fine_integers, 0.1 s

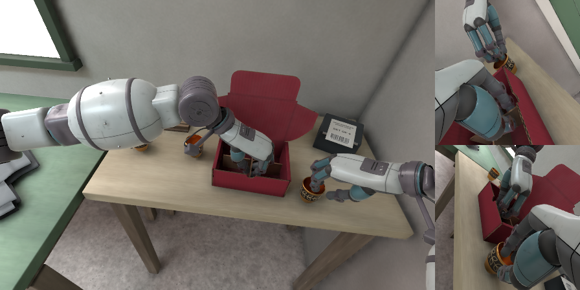R 648 -310 67, 24 18 -96, 27 93 24, 17, tips 22 39 153, 30 76 155, 6 76 155. L 654 -123 48, 20 -6 -98, -19 98 -10, 1, tips 21 -46 153, 33 -67 155, 6 -69 154. Base. Camera 251 -167 522, 67 24 -70, 37 -93 3
64796,-31035,6733,4334,28809,3139,1656,2159,3934,15327,2967,7632,15492,590,7627,15477,65401,-12287,4812,-2945,29325,-1158,91,2145,-4641,15308,3304,-6675,15469,569,-6869,15433,0,0,0

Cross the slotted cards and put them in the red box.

64797,-31039,5632,4337,28804,3116,605,2157,4401,15325,2968,7082,15485,590,7057,15472,65409,-12298,4787,-2944,29327,-1156,134,2145,-4678,15221,3308,-6729,15383,569,-6969,15433,2,-10,-1
